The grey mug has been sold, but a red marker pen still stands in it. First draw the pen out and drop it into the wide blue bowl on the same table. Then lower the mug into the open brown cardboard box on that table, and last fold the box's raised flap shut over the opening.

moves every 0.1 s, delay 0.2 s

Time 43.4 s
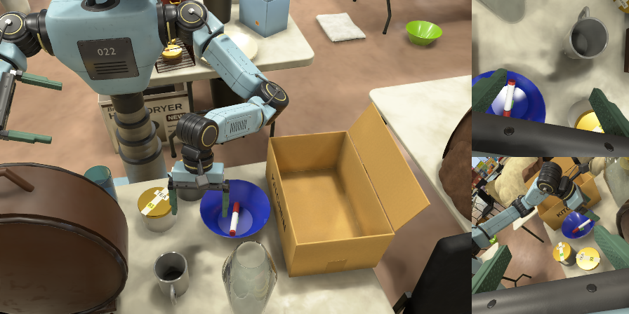C548 R410630395591539515499538408110e324667416 L478696376498595468400500505110e522670452

L474523467497504500500
L477523471498503500500
L483520479
L490515488
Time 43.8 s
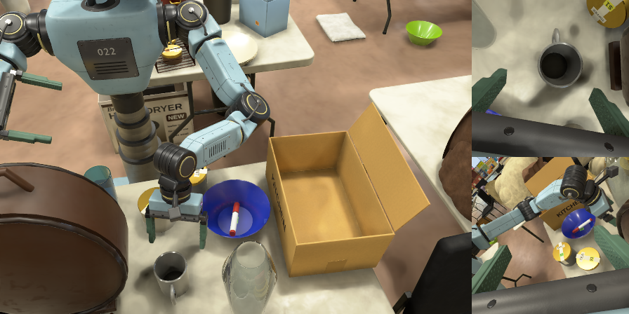C548 R410630395591539515499539408110e324667416 L466705361496594465401501512110e508671443

L497509495
L499504498499500501500
hold
hold
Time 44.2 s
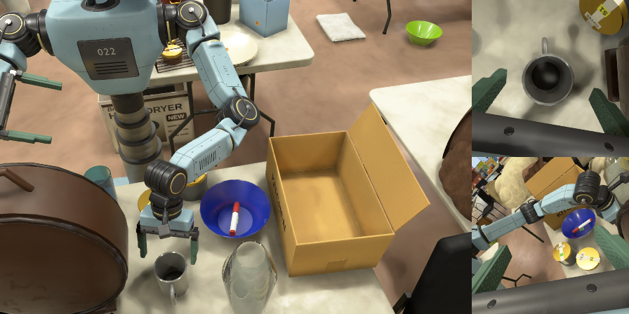C548 R410630395591539515499539408110e324667416 L462710356496593464401501513110e502672439

L500510498
L500521496
L500532495
L500538495
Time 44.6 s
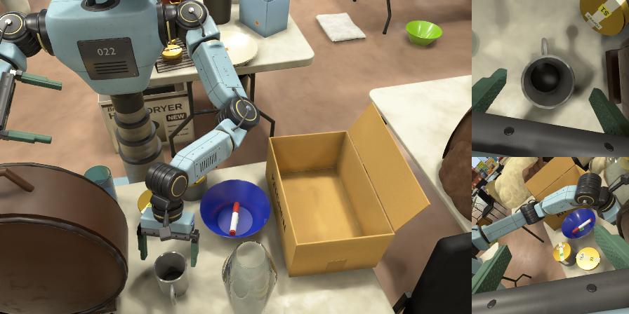C548 R410630395591539515499539408110e324667416 L462714356495593464401500513110e501673440

L499534496
L499524498
L500511500
hold
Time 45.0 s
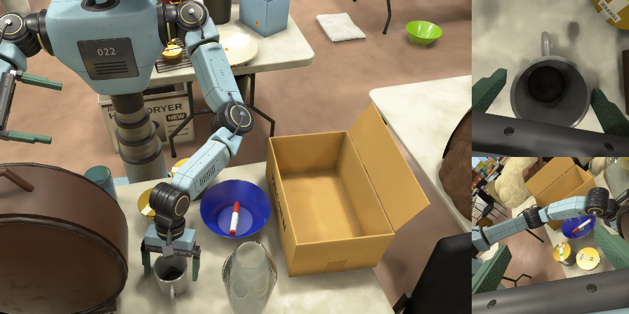C548 R410630395591539516499539408110e324667416 L462728354495593464401500513110e498678440

L500500500
L500500500500500500460
L500500500500500500460
L500500500500500500460
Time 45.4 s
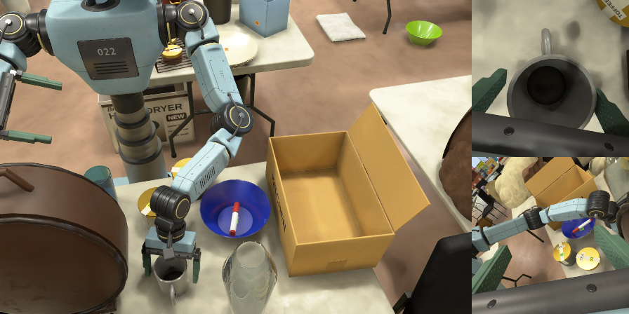C548 R410630395591539516499539408110e324667416 L462730354495593463401500513110e498679441

L500500500500500500460
L500500500500500500460
L500500500500500500490
L500500500500500500490
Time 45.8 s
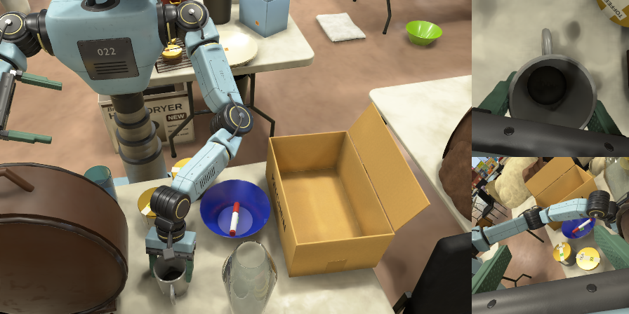C548 R410630395591539516499539408110e324667416 L462730354495593463401500513077e497679441

L500500500500500500490
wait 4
L500491500
L501480501
L503468502
L506463505
L507467506
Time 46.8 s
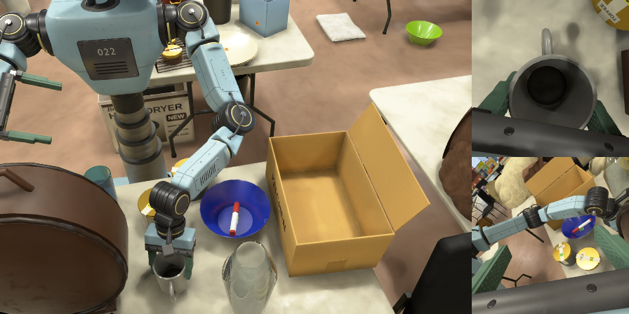C548 R410630395591539516499539408110e324667416 L463725354495593464401500513077e499677440

L506478505
L503489503
L501496501
hold
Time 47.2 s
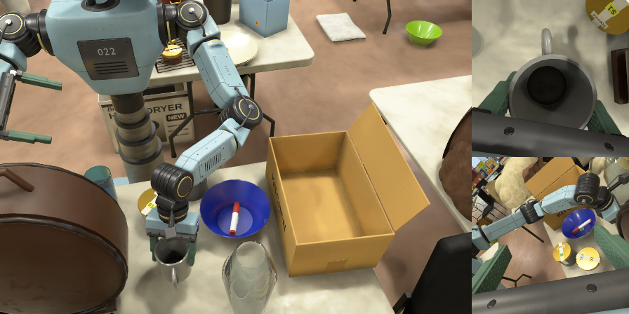C548 R410630395591539516499539408110e324667416 L465712356495593463401500513077e503673441

hold
L504491503
L509481508500499500500
L517472514500497500500
L523467519500495500500e521494510
